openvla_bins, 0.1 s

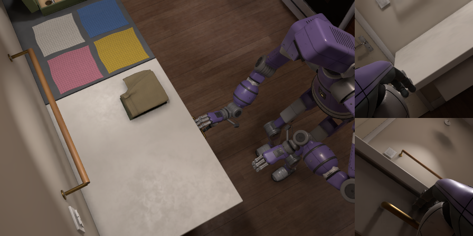R 121 59 1868, -79 57 23, -41 -20 -89, 89, tips 15 -11 124, 21 91 127, 4 96 125, -13 102 122. L 391 203 1633, -26 50 82, 85 -28 44, 74, tips 15 -3 125, 21 -91 125, 4 -91 125, -13 -92 121. Base. Camera 2415, 0 -44 -90

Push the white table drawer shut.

128 128 128 128 128 128 255 128 128 128 128 129 127 128 130 127 128 129 128 128 128 128 128 128 128 195 128 128 128 128 128 128 128 128 128 128 128 128 128 128 128
